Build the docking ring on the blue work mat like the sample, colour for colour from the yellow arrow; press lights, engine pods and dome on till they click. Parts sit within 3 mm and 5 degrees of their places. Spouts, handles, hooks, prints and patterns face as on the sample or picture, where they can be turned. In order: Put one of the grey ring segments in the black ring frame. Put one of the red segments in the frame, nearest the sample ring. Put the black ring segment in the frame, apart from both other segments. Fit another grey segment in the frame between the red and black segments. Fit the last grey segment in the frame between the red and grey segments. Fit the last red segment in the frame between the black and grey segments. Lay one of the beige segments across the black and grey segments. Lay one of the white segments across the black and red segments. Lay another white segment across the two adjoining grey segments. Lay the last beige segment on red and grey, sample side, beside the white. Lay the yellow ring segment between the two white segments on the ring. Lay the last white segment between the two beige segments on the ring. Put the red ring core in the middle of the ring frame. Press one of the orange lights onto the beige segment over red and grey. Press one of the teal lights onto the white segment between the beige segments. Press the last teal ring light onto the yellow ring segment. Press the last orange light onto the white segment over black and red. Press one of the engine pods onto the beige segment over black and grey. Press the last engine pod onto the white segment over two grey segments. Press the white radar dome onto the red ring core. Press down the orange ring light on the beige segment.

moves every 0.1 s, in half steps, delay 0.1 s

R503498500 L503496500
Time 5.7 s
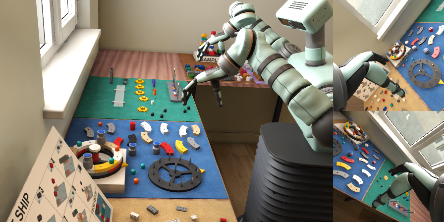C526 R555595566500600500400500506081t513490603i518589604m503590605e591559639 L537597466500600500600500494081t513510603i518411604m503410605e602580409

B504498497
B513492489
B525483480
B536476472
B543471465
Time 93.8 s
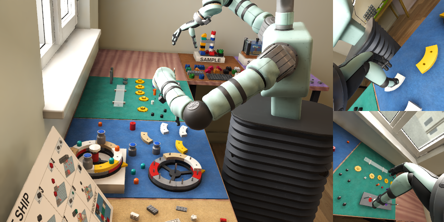C526 R531595618500600500404500527081t513490603i518589604m503590605e584547681 L534656548501600499400501505036t513485605i518437605m503436606e538615483

L500522524501506502500
L503516508
L503506500
hold
hold
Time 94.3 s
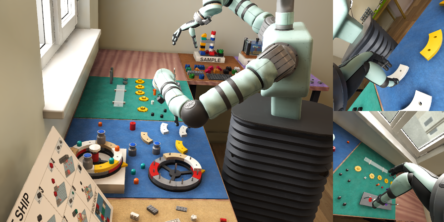C526 R531595618500600500404500527081t513490603i518589604m503590605e584547681 L534661553501600499400501510036t513485605i518437605m503436606e537618492

hold
L500510500
L500524500503500500500t500496500i500502500m500504500
L503528500t500494500i500505500m500506500
L503522500t500494500
L502512499t500495500i500505500m500506500
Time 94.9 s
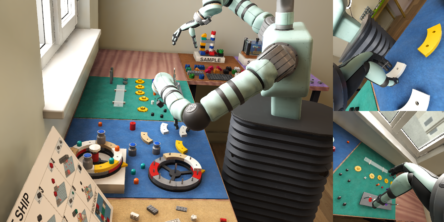C526 R531595618500600500404500527081t513490603i518589604m503590605e584547681 L533665553501600501400501510030t513482605i518439605m503439606e539621493

Lt500495500i500505500m500506500
Lt499500500m500501500
Lt500495499i500501500m500502499
Lt501488497i499504499m500503498
Lt502482495i499508498m501506498
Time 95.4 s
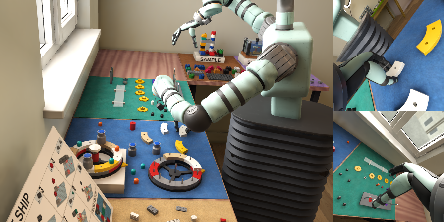C526 R531595618500600500404500527081t513490603i518589604m503590605e584547681 L533667553500600501400500510024t513480605i518443606m503443606e539623493

L502494499i499509497m501506498
L502474499t501483495i500511497m500508498
L502452496500498500500
L499436486500492500500e485466479
L499432471500486500500
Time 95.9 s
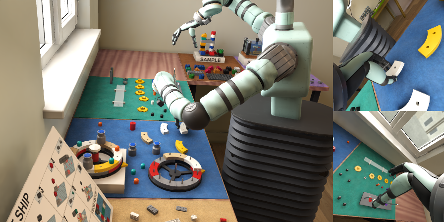C526 R531595618500600500404500526081t513490603i518589604m503590605e584547681 L533662553500600501400500509021t513477604i518444605m503444606e537619491

L497444455500478500500
L497462441499470498500
L495480432499464498500
L494492427500462500500
L494496427500462500500e548498430
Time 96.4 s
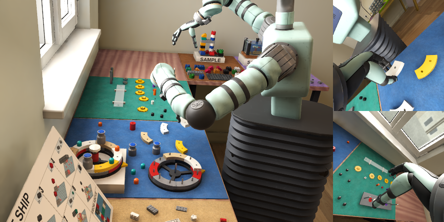C526 R531595618500600500404500526081t513490603i518589604m503590605e584547681 L532650540500600500401500485021t513478605i518444605m503444606e540611475

L496498429499464498500
L496498429499464498500
L494496430498462501500
L494498430498462501500
L494498427500464500500e555484453
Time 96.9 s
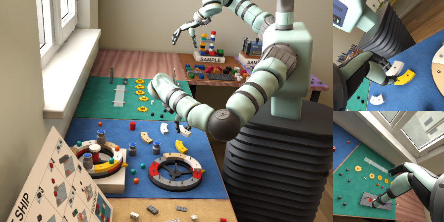C526 R531595618500600500404500526081t513490603i518589604m503590605e584547681 L530649520500600501413500451021t513478605i518444605m503444606e555608456

L496496429500464500500e556484457
L496498429498462501500e555482463
L496498429497462500500e553480467
L496496429499464498500
L496498429500464500500
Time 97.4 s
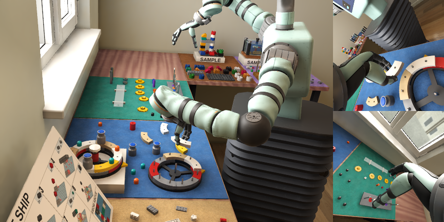C526 R531595618500600500404500526081t513490603i518589604m503590605e584547681 L528649499500600500437500423021t513478605i518444605m503444606e571603443

L494498430498462501500
L495496432498462501500
L497496431498464501500
L496498429498464501500
L495498432499464498500
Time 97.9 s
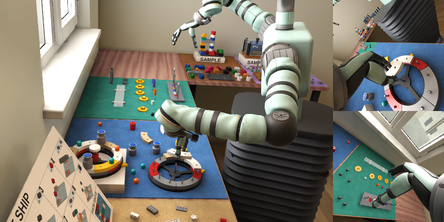C526 R531595618500600500404500526081t513490603i518589604m503590605e584547681 L526649479499600500468500405021t513478605i518444605m503444606e585598437

L496504434499464498500e529508496
L495512439498468501500
L498524460498478501500
L500530483498490501500
L500520497
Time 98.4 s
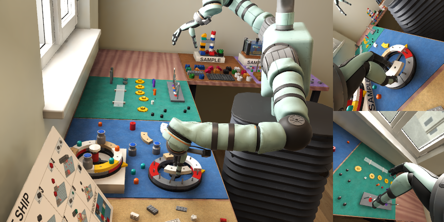C526 R531595618500600500404500527081t513490603i518589604m503590605e584547681 L524653462500600500498500400021t513478605i518444605m503444606e593600437

L503506500
hold
hold
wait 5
L502496503
hold
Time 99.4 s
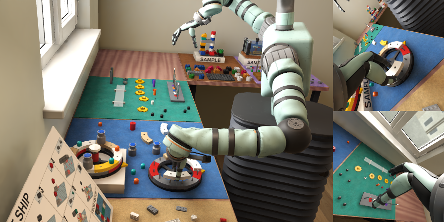C526 R531595618500600500404500527081t513490603i518589604m503590605e584547681 L524656462499600500499500400021t513478605i518444605m503444606e593602437

hold
hold
L503500500503502500500
L503504500
L501504502501502502500
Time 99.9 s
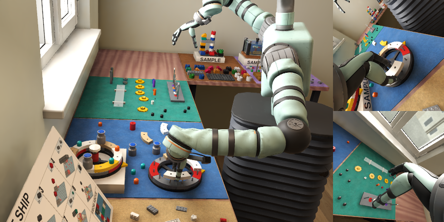C526 R531595618500600500404500527081t513490603i518589604m503590605e584547681 L524657462499600501498501400021t513478605i518444605m503444606e593603437

L501504502
L503504500
L503504500
hold
hold
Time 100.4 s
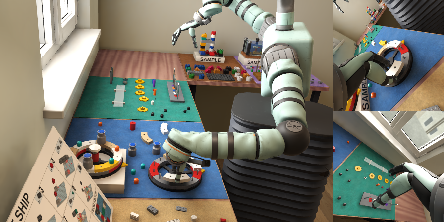C526 R531595618500600500404500527081t513490603i518589604m503590605e584547681 L524659462499600501497501400021t513478605i518444605m503444606e593604438

hold
L504500502t500484495m501508497
L503504500
L503504500500500503500
L503504500
L503504500500500500500
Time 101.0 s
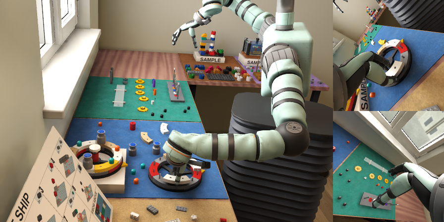C526 R531595618500600500404500527081t513490603i518589604m503590605e584547681 L524660462498600501498501400021t513478604i518444605m504444606e593605438

L501504502
hold
hold
hold
L503498500498498501500
L503502500498496501500t501487497i499507498m500506498
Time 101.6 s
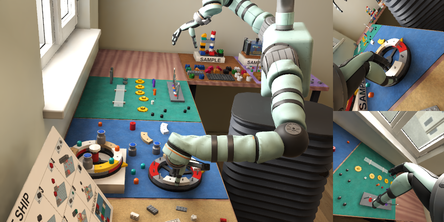C526 R531595618500600500404500526081t513490603i518589604m503590605e584547681 L524662462498600501498501400021t513478604i518444605m504444606e593606439

Lt500496499i500502499m500502499
L503500500t500501500i500499500m500499500
Lt500501500i500499500m500499500
Lt500502500i500498500m500498500
Lt500502500i500498500m500498500
L501492502t500505500i500495500m500494500
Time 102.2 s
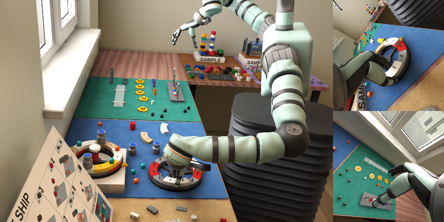C526 R531595618500600500404500527081t513490603i518589604m503590605e584547681 L525663462498600501499501400026t512480605i518442605m503442606e594607439

L501472504501502502500i500495500
L499454513500506500500m500496499
L490452537500516500500
L477460561500526500500
L472476574500532497500
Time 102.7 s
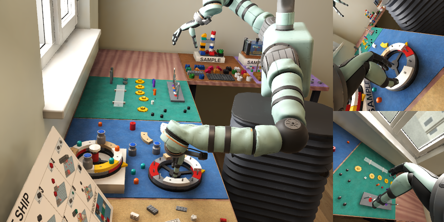C526 R531595618500600500404500527081t513490603i518589604m503590605e584547681 L522654467497600501490501400036t512485605i518437605m503436605e591603437

L470490581500536497500
L470496581500538500500
L471496583501538502500
L471496583500536500500
L471496583500536500500
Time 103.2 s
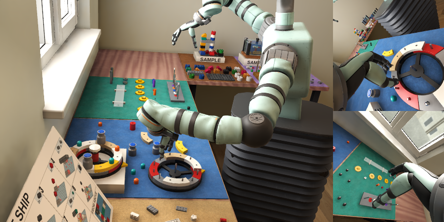C526 R531595618500600500404500527081t513490603i518589604m503590605e584547681 L514653490499600501456501410036t512485605i518437605m503436605e571604444

L471496583500536500500
L469494584500536500500
L468494582500538500500
L471496583501538502500
L471496583501536502500
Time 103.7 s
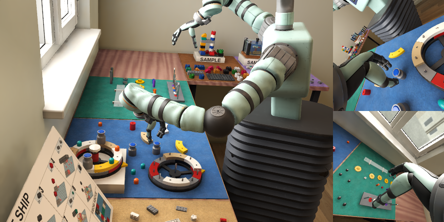C526 R531595618500600500404500527081t513490603i518589604m503590605e584547681 L504653512501600501427501431036t512485605i518437605m503436605e549608460

L470498581498536501500
L473508579498534501500
L476520569498530501500
L487530544501520502500e482520570
L496532518501508502500
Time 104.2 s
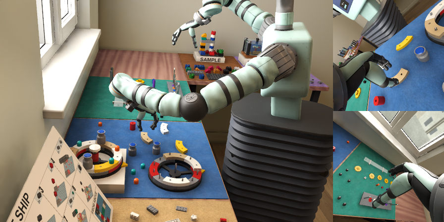C526 R531595618500600500404500527081t513490603i518589604m503590605e584547681 L496657533501600499409501458036t512485605i518437605m503436605e534609484

L501520504
L503506500
hold
hold
hold
hold
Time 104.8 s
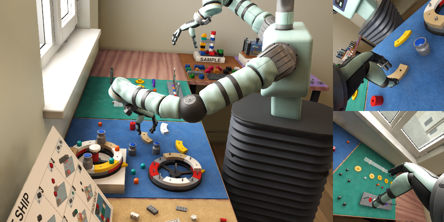C526 R531595618500600500404500527081t513490603i518589604m503590605e584547681 L496661534501600500409501459036t512485605i518437605m503436605e534612489

hold
L503498498500502500500
hold
L502496499
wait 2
L503510500
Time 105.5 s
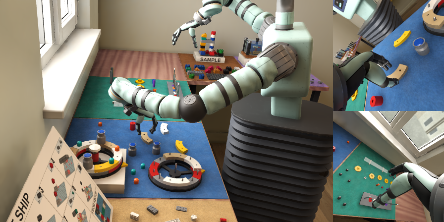C526 R531595618500600500404500527081t513490603i518589604m503590605e584547681 L496661534501600500408501460036t512485605i518437605m503436605e534612489

L504522502t500496500i500503500m500502500
L504526502t500494500i500505500m500505500
L503522500t500494500
L503510500t500495500i500505500m500505500
L503500500t500495500i500505500m500505500
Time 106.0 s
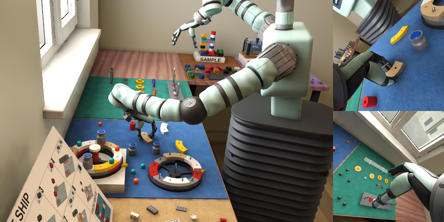C526 R531595618500600500404500527081t513490603i518589604m503590605e584547681 L496667534501600500408501460026t513479605i518441605m503440605e535615491

L503496500500500503500t500500499i500505500m500505500
Lt500496499i500502500m500500499
Lt501489497i500504498m500501499
Lt502482495i499507497m500502498
L502494499t502483495i499509497m500505499
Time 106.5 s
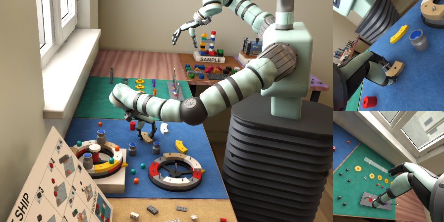C526 R531595618500600500404500527081t513490603i518589604m503590605e584547681 L496667534500600500408500460023t512478604i518443605m503442605e535615491

L503476498i499510498
L504454492t501486496i500511497
L505444476500498500500
L511444457
L515458432502496499500
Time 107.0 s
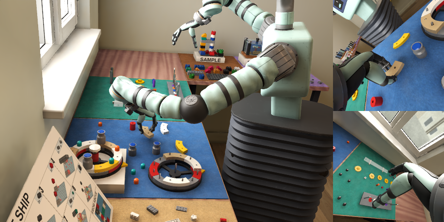C526 R531595618500600500404500526081t513490603i518589604m503590605e584547681 L497658530499600500409499459021t513477604i518443605m503442605e535611486

L519474414502496499500
L520488404500496500500
L520494399499494498500e535490440
L522498400499494498500
L522498400500496500500
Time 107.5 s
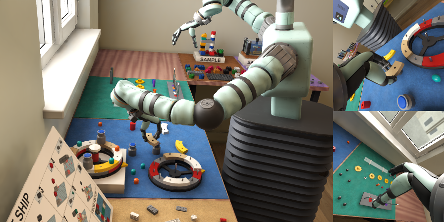C526 R531595618500600500404500526081t513490603i518589604m503590605e584547681 L502653505500600500411500455021t513477604i518444605m503442605e543606467

L522496400500496500500
L522496400499494498500
L521498403
L519502414499496498500
L514508441
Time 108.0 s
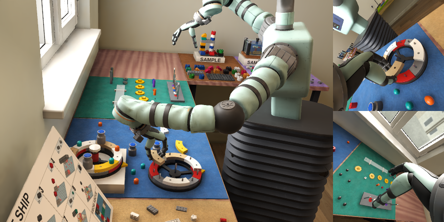C526 R531595618500600500404500526081t513490603i518589604m503590605e584547681 L507654478500600501413500451021t513477604i518444605m503442605e554600453

L510514466498498501500
L507510485
L503502498
hold
L503496500
L503496500
